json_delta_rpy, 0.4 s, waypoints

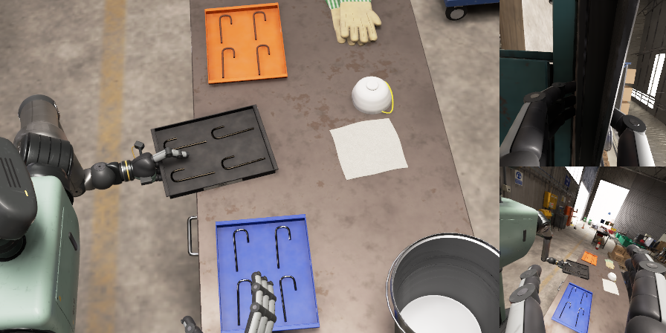R 438 -152 576, -20 98 -7, 89 21 41, 126, tips 0 -75 145, 23 74 147, 0 74 147, -23 74 147. L 309 555 3, 98 17 -5, 6 -2 100, 21, tips 0 22 144, 23 -16 146, 0 -16 146, -23 -17 146. Camera 502 -667 1738, 0 56 -83, 100 -7 -5

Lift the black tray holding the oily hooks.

{"right": {"position": {"x": 0.1, "y": -0.5, "z": -0.1}}, "left": {"position": {"x": 6.0, "y": -0.4, "z": 2.0}, "rotation": {"roll": 0.2, "pitch": -3.1, "yaw": 0.7}, "grip": 0.04, "thumb": {"thumb_x": 0.0, "thumb_y": -8.2, "thumb_z": -2.2}, "index": {"index_x": 0.0, "index_y": 2.7, "index_z": -0.6}, "middle": {"middle_x": 0.0, "middle_y": 2.7, "middle_z": -0.6}, "ring": {"ring_x": 0.0, "ring_y": 2.8, "ring_z": -0.5}}}
